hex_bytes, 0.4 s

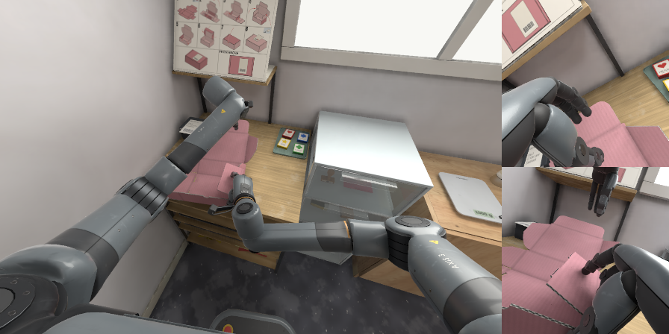R -67 550 405, -34 83 44, 20 -39 90, 63, tips 17 -9 122, 28 96 126, 6 44 75, -13 40 67. L -55 422 647, 6 99 13, -9 13 -99, 47, tips 17 -15 124, 26 -78 125, 6 -78 124, -15 -79 121. Base. Camera 1376, 0 73 68, 100 0 0

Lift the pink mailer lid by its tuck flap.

8008008008008008005E580080080080080C7FF80080080080080080083B4DEA1282F80880484E800800800800800800800800800800800800800800800
